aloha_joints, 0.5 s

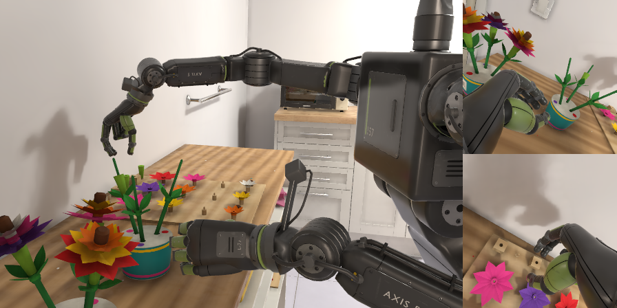R joints 97 45 -101 64 -101 61 -137, 650 -362 154, -9 9 -99, 94 -32 -11, 37, tips 15 21 124, 24 73 125, 6 73 126, -10 40 66, -22 39 59. L joints -4 45 -12 127 43 -28 69, 448 140 130, 30 -87 -40, -95 -25 -16, 11, tips 15 -34 124, 21 -60 125, 4 -60 125, -12 -60 122, -28 -62 109. Torso joints 466. Base. Camera 442 786 419, -7 -97 -23, -100 7 1
[-0.065, 0.782, -0.209, 2.222, 0.752, -0.486, 1.202, 0.12, 0.015, -0.034, 0.124, 0.021, -0.060, 0.125, 0.004, -0.060, 0.125, -0.012, -0.060, 0.122, -0.028, -0.062, 0.109, 1.699, 0.787, -1.759, 1.109, -1.755, 1.073, -2.394, 0.38, 0.015, 0.021, 0.124, 0.024, 0.073, 0.125, 0.006, 0.073, 0.126, -0.010, 0.040, 0.066, -0.022, 0.039, 0.059, 0.466, 0.000, 0.000, 0.000]

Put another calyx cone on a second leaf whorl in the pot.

[-0.065, 0.782, -0.209, 2.222, 0.753, -0.485, 1.202, 0.11, 0.015, -0.034, 0.124, 0.021, -0.059, 0.126, 0.004, -0.060, 0.125, -0.013, -0.060, 0.122, -0.028, -0.062, 0.109, 1.576, 0.840, -1.762, 0.932, -1.793, 0.879, -2.528, 0.39, 0.015, 0.020, 0.124, 0.024, 0.073, 0.125, 0.006, 0.073, 0.125, -0.010, 0.040, 0.065, -0.021, 0.040, 0.059, 0.466, 0.000, 0.000, 0.000]
